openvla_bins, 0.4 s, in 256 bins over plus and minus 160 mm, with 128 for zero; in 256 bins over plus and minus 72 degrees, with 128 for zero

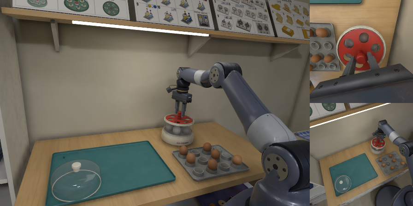R 143 55 1127, -7 95 29, -63 -27 73, 37. Base. Camera 540, 7 -95 -29

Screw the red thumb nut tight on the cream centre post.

128 128 128 134 44 101 86 128 128 128
